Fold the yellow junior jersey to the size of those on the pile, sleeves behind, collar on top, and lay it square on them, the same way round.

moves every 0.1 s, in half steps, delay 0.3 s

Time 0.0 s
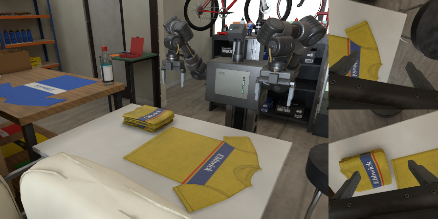C522 R510590555500600500579500439110e514520620 L606588474500600500579500439110e653524516

hold
R500498500 L500498500
R500490500e500490500 L500490500e500490500
R500480500e500480500 L500480500e500480500
R501470502e498470501 L501470502e502470499
R501464502e498462501 L501462502e502464499
R500454500e500456500 L500454500e498456501
R500446500e506452498 L500446500e493452504
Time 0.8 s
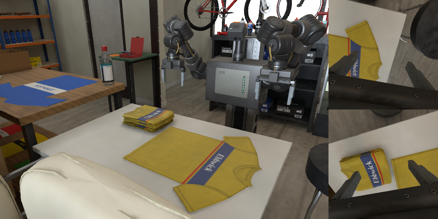C522 R510586555500600500579500439110e514517620 L606584474500600500579500439110e653520516

R500444500e509452499 L500444500e493452507
R500450500e504454499 L498450501e496454505
R500454500e500456500 L500456500e500456500
R500458500e500456500 L500458500e502456499
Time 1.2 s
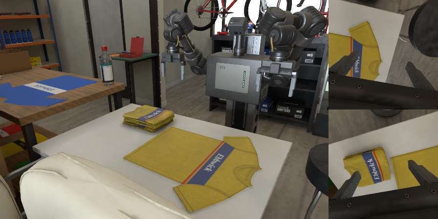C522 R510576555500600500579500439110e515508620 L606574474500600500579500439110e652511517

R500458500e498456501 L500458500e502456499
R500456500e500456500 L500456500e500456500
R500458500e497458499 L500456500e502456499
R500456500e500456500 L500454500e500456500
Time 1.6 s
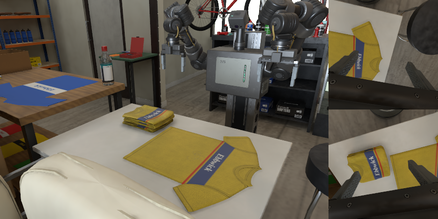C522 R510568555500600500579500439110e515499620 L606566474500600500579500439110e652502517

R500456500e498456501 L500456500e502456499
R500454500e500454500 L500456500e500456500
R501452502e500454500 L501454502e500454500
R500454500e500454500 L500454500e500454500
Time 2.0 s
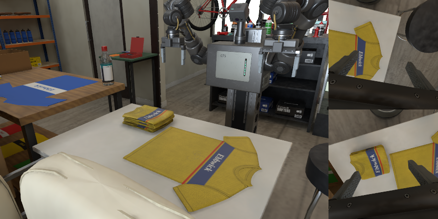C522 R510558555500600500579500439110e515490620 L606556474500600500579500439110e652493517

R500456500e500454500 L500454500e500454500
R500456500e500454500 L500454500e500454500
R500454500e500456500 L500454500e500456500
R500456500e500456500 L500456500e500456500
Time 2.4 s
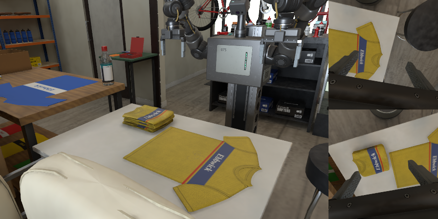C522 R510550555500600500579500439110e515480620 L606548474500600500579500439110e652484517

R500458500e498456501 L500458500e502456499
R501456502e498456501 L501456502e502456499
R501456502e498456501 L501456502e502456499
R500454500e500456500 L500454500e500456500
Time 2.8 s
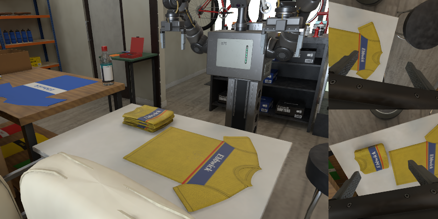C522 R510541555500600500579500439110e515471620 L606539474500600500579500439110e652475517

R500454500e500456500 L500456500e500456500
R500456500e500456500 L500458500e502456499
R500464500e494458502 L500464500e505458497
R500474500e491466501 L500472500e507464493
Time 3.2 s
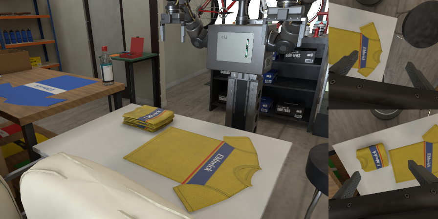C522 R510532555500600500579500439110e515462620 L606530474500600500579500439110e652466517

R500484500e493478500 L500482500e504478495
hold
hold
hold
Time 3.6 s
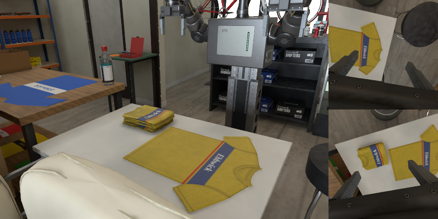C522 R510525555500600500579500439110e513456620 L606524474500600500579500439110e653459516

hold
hold
B504500501
B515500503
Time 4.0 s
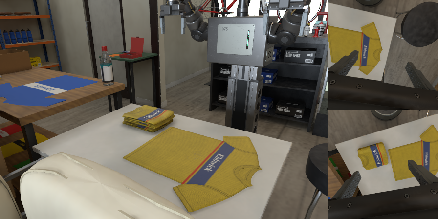C522 R510525555500600500579500439110e513455620 L606523474500600500579500439110e653459516

B529500506
B543500509
B553501512
B558501513
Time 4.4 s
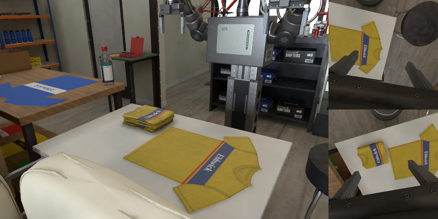C522 R508524550500600499580500440110e510455614 L604522471500600499580500440110e650459512

B558501512
B555500510
B549500510
B538500508
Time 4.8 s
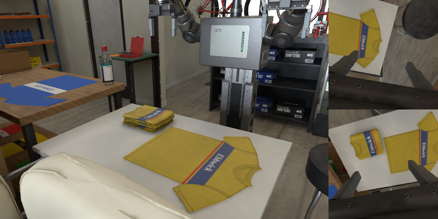C522 R495525525500600500582500443110e496455591 L595524449500600500582500443110e640459493

B525500507
hold
hold
hold
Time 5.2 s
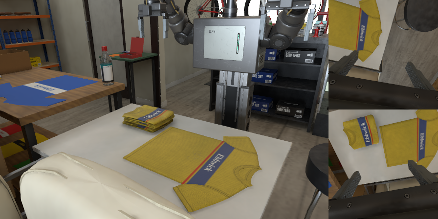C522 R487526508500600500583500445110e487455574 L588524434500600501583500445110e633459480

hold
hold
hold
hold
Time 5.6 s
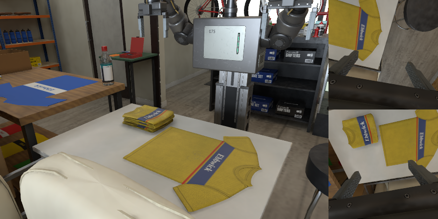C522 R489524510500600499583500445110e487455574 L590522436500600500583500445110e633459480

L502498503
hold
hold
hold
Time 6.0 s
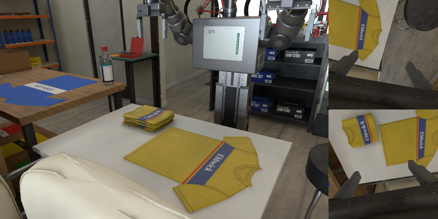C522 R488525508500600500583500445110e487455574 L589523435500600500583500445110e633459480

R496516493500494500500 L494516494500506500500e502502499
R494530490500488500495 L490530494500514500495e500504496
R493540488500482500500 L487542494500518500500e500510488
R492544486500480500492 L486544492500520500492e499516482
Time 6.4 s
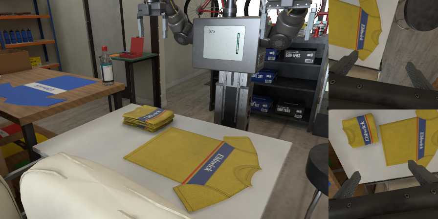C522 R487527508500600500585500447110e487456573 L589525435500600500582500442110e633459480

R491550484500478500500 L484550488500522500500e499520478
R490554483500478500496 L481554488500524500496
R489558481500476500500 L480560489500526500500
R489562481500474500496e471542473 L480564489500528500496
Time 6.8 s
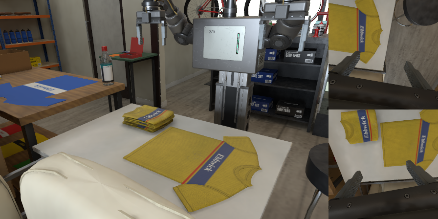C522 R486536505500600500591500459098e483460570 L586534433500600500572500431098e633462477

R488566479500470500500 L480566489501530502500e495540466
R487568477500470500496 L479568487499530503496e493544463
R487572477500470500500 L476572486498532501500e488546463
R489574476500468500495 L475576484500532500495e482552464
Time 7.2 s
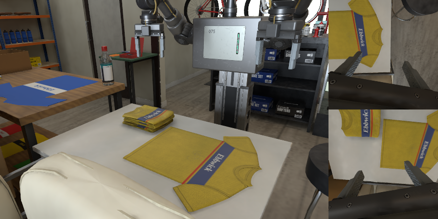C522 R484547502500600500597500475094e478467565 L582546431501600501560500420094e631468471

R486576476497466499500e477554467 L475578484500534500500e479556464
R483580475497466499495e477560467 L475580484500534500495e479560464
R483580475500466500500e480560465 L473582485500536500500e478560466
R485580474500466500495e486562464 L473582485500536500495e476564470
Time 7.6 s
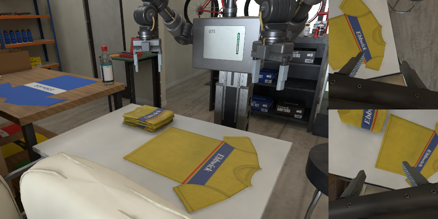C522 R481562497500600500600500497085e475476558 L577561428500600500540500408085e628478464

R488580475500466500500e490562467 L474582483498536501500e473564474
R488582475500464500495e491564468 L474582483498536501495e473566476
R486580476498464501500e491568468 L473582485498536501500e467562479
R484580477498466501496e494568469 L473582485500536500496e468562484
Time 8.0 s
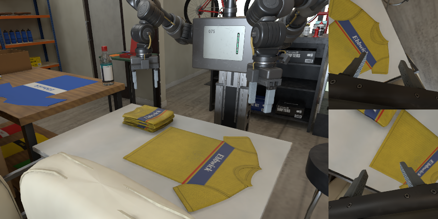C522 R478580491500600500597499524070e472488551 L571580424500600500513500401070e622491458

R484578477500468500500e499564470 L475580484500536500500e470568487
R486576476500468500496e504566470 L475576484500534500496e467566491
R488574475498468501500e506566474 L478574485500532500500e467560494
R489570476498468501496e507566475 L476572486498532501496e467560498
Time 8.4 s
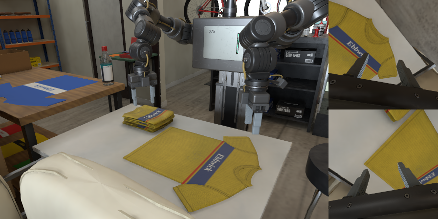C522 R475595487500600500590499544066e471502545 L566594422500600500490500400066e615504454

R486568480500470500500e512562477 L477570488498530501500
R489564481500472500497e517560477 L478564490500528500497
R489558481498474501500e516558479 L480558489500528500500e466556505
R490554483498476501497e515556482 L482556489500526500497e468560504
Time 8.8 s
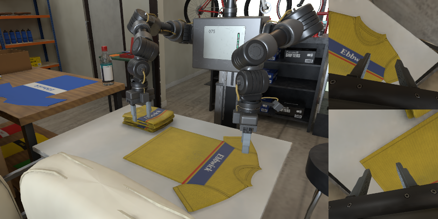C522 R473609482500600501578499563058e473515539 L562609419500600500468500405058e608517454

R491552484498478501500e517554486 L485554490498522501500
R494548485500480500500e524550482 L485548490498520501500
R493542488500482500500e524546486 L486542492500518500500
R493536488500484500500e524542486 L487536494500516500500e469544518
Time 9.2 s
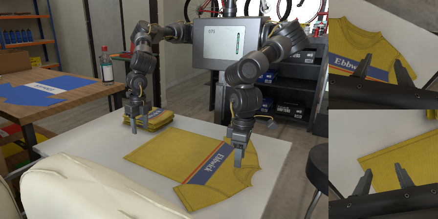C522 R470621478500600500566500575052e477526535 L558621416500600500452500412052e601528455

R496522493e516526491 L491522496500510500500
R498508497498496501497 L499508498498504501497
R500500500498500501497 L500500500498502501497
hold
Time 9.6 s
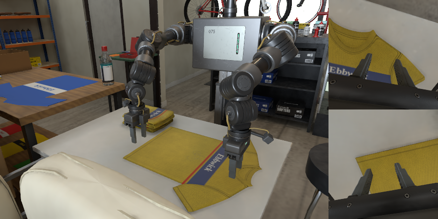C522 R469628476500600500558499582052e482535533 L555628415500600500443501418052e595535458

hold
hold
hold
hold
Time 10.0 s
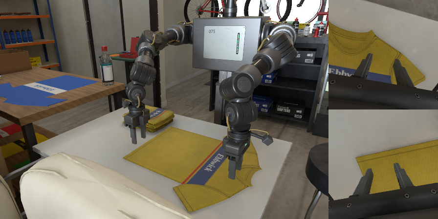C522 R469628476500600500558500582049e481535533 L555628415500600500442500419049e596535458

hold
R501508502 L503508501
R500518504 L503518501
R500528504 L503528501
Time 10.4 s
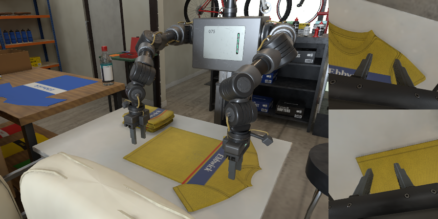C522 R469628476500600500558500582049e481535533 L555628415500600500442500419049e596535458

R499530505 L502530499
R501532506 L502532499
R501530506 L502530499
R500528504 L503528501
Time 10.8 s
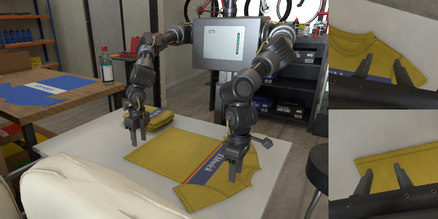C522 R469634477500600500558500582049e481538533 L556634415500600500442500419049e595539458

R499526503 L503526501
R501522502 L500522500
R503518501e510524497 L500520500
R500514500 L499514498
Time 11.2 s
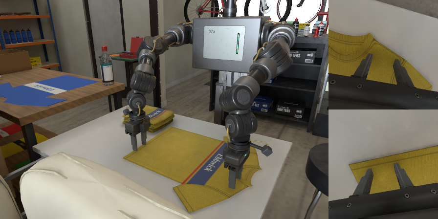C522 R469639478500600500558500582049e482542533 L556639415500600500442500418049e593544460

R500512500 L500510500
R500506500 L500508500
R501506502
hold
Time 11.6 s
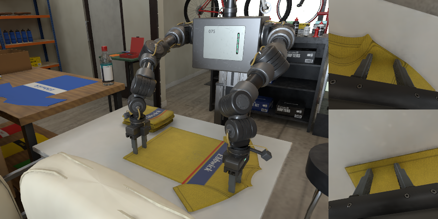C522 R469642477500600500558500582049e484546533 L556642415500600500442500418049e592547461

L500502500
hold
hold
hold
R500504500502500499494 L500502500500500500494
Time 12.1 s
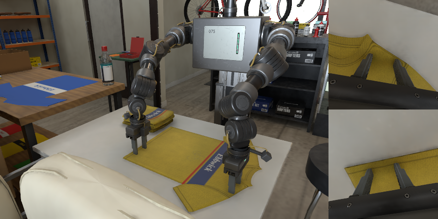C522 R469642477500600500558500582049e484546533 L556642415500600500442500418049e592547461

hold
hold
hold
hold
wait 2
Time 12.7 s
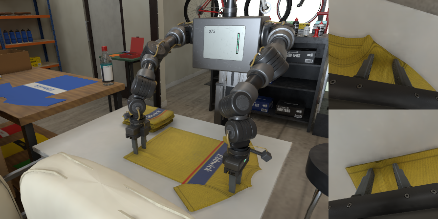C522 R469642477500600500558500582043e485547532 L556642415500600500442500418043e592547461

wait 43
R501504502500500500492 L500502500500500500493
hold
L499502498500500500493
hold
hold
hold
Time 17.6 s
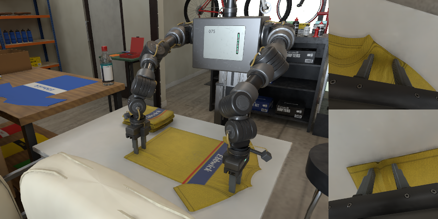C522 R469642477500600500558500582035e484546532 L556642415500600500442500418043e592547461

hold
hold
hold
hold
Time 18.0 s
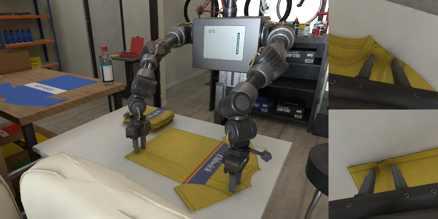C522 R469642477500600500558500582035e484546533 L556642415500600500442500419036e591547462

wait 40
R500504500500500500493 L500502500500500500492
hold
hold
hold
R498504501500500500493 L500502500500500500493
hold
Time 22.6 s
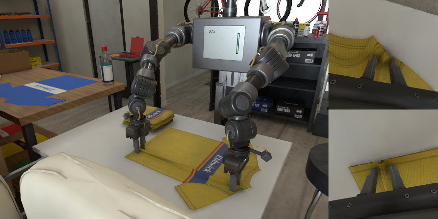C522 R469642477500600500558500582028e484546533 L556642415500600500442500419028e592547461

hold
hold
R501504502500500500492 L499502498500500500493
hold
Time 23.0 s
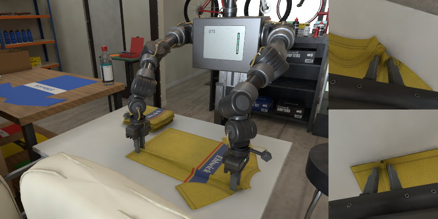C522 R469642477500600500558500582022e484546533 L556642415500600500442500418021e592547461

hold
hold
R500504500502500499495 L500502500500500500494
hold
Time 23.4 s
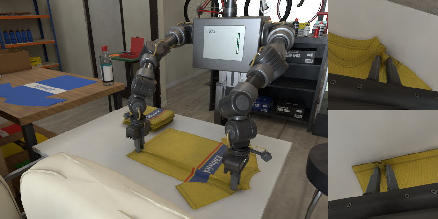C522 R469642477500600499558501582014e484546533 L556642415500600500442500418014e592547461

R498504501500500500497
hold
R499504503500500500505
hold
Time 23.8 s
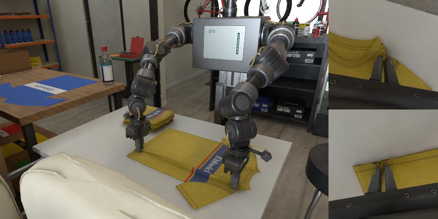C522 R469642477500600500558500582004e484546533 L556642415500600500442500418007e592547461

hold
R500504500502500499497
L500502500500500500495
hold
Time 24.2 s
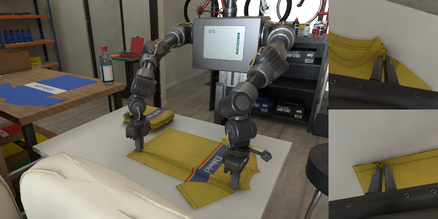C522 R469642477500600499557500582008e484546533 L556642415500600500442500418007e592547461

hold
hold
hold
hold
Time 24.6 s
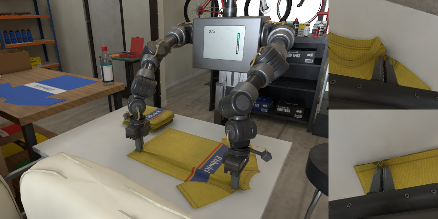C522 R469642477501600500557500582004e485547532 L556642415500600500442500418004e592547461

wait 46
R499496503 L500494500
R499488503 L500486500
R498482501 L499480498
R498476501 L502476499
R498472501 L502474499
R500470500 L501470497
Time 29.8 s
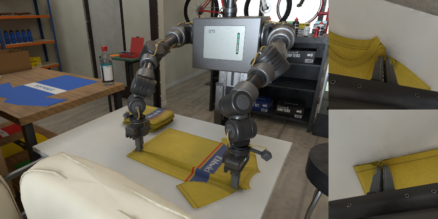C522 R469641478501600500557499582004e483545533 L556641415500600500442500419004e593545460

R500470500 L500470500
R498468501 L500466500
R497464499 L500464500
R498460501 L501460497
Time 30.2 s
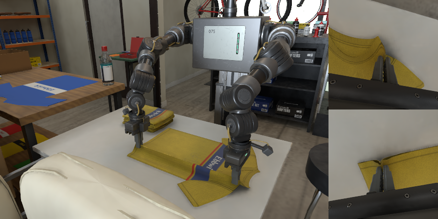C522 R469635478501600500557500582004e481540533 L556635415500600500442500419004e595540459

R499456498 L501458497
R497456499 L499456498
R496452498499500503500 L498452497498500501500
R496448498498500504500 L498448497
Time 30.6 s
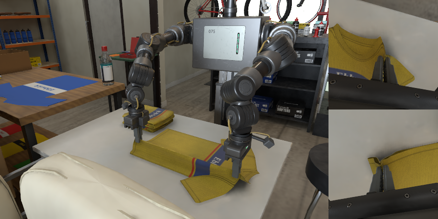C522 R469628477501600500557500582004e479535534 L557628414500600500442500418004e596535457

R497442495495500503500 L497442495495500503500
R496440493493500504500 L494440494493500504500
R492436491491500505500 L494436490492500507500
R492436491491500508500 L491434489491500508500
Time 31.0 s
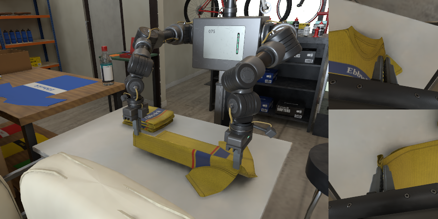C522 R468618477499600499557502582004e476527536 L556618414499600499442499419004e599527456

R491434489491500508500 L493432488488500507500
R490432487489500509500e489446518 L491432489488500507500
R490430487489500509500e491448517 L492432486489500509500e525452499
R490430487489500509500e492454518 L489430485489500509500
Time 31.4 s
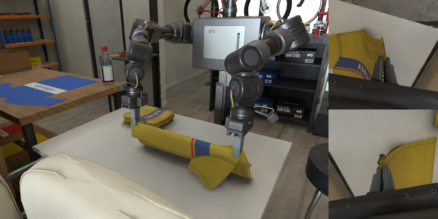C522 R466604475494600492557510581004e472518539 L554604411494599491442490419004e605518454

R490434487488500507500e493460516 L490432487489500509500
R489434485488500507500 L489434485489500509500
R490436487491500508500 L490438487491500508500
R490438487492500507500 L490440487491500505500
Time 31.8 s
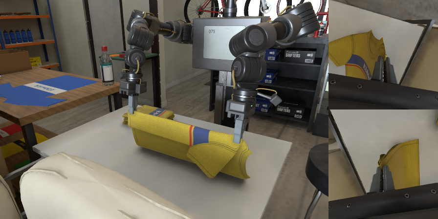C522 R465592472489598485556519580004e471509543 L553592409489598485443481420004e610509454

R491442489494500506500 L491440489491500505500
R491444489493500504500 L491442489493500504500
R491446489493500504500 L493444488494500506500
R491448489493500504500 L491448489493500504500
